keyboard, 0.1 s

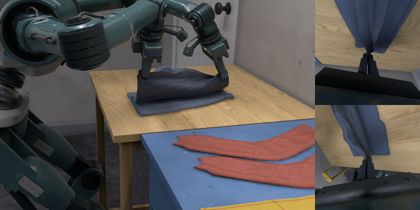R -28 295 1099, -10 91 40, 23 41 -88, 3. L 217 339 1248, 39 90 18, -25 -9 97, 5. Base. Camera 1212, 1 34 94, 100 -2 0

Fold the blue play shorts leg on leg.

R> d1 f8 s5 i1 j1 x2 L> d1 f5 s1 x3
